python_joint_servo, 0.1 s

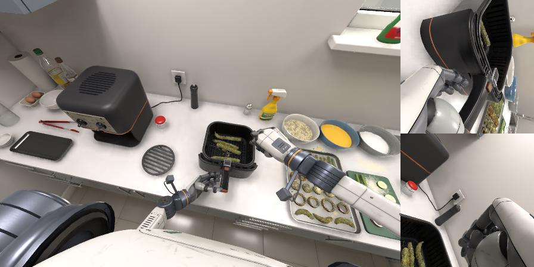R joints 19 70 -54 122 16 -6 26, 411 -115 1180, 49 29 -82, 45 73 52, 0, tips 21 44 80, 17 47 124, 6 43 74, -10 40 66, -22 38 60. L joints -26 4 -13 81 112 -34 0, 294 -23 1020, 26 -96 13, -75 -11 65, 88, tips 15 5 124, 21 -99 125, 4 -99 125, -12 -99 122, -28 -99 105. Torso joints 869. Camera 109 14 1648, 54 11 -84, 21 -98 0
right.servo_j([0.335, 1.221, -0.936, 2.126, 0.278, -0.101, 0.462])
right.gripper.move(0.000)
right.move_thumb(0.021, 0.044, 0.080)
right.move_index(0.017, 0.047, 0.124)
right.move_middle(0.006, 0.043, 0.074)
right.move_ring(-0.010, 0.040, 0.066)
right.move_little(-0.022, 0.038, 0.060)
left.servo_j([-0.445, 0.073, -0.226, 1.410, 1.954, -0.590, -0.001])
left.gripper.move(0.088)
left.move_thumb(0.015, 0.005, 0.124)
left.move_index(0.021, -0.099, 0.125)
left.move_middle(0.004, -0.099, 0.125)
left.move_ring(-0.012, -0.099, 0.122)
left.move_little(-0.028, -0.099, 0.105)
torso.move(0.869)

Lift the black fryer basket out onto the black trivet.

right.servo_j([0.391, 1.241, -1.036, 2.126, 0.378, -0.107, 0.510])
right.move_thumb(0.022, 0.044, 0.080)
right.move_index(0.017, 0.048, 0.125)
right.move_middle(0.006, 0.044, 0.074)
left.move_index(0.021, -0.099, 0.126)
left.move_ring(-0.013, -0.100, 0.122)
left.move_little(-0.028, -0.100, 0.105)
